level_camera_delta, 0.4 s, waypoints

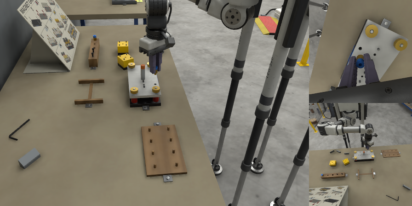R 12 494 900, 0 100 0, -72 0 -69, 15. Base. Camera 608, 1 58 81, 100 -2 0

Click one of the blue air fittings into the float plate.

R500529500500500500485 B500500500
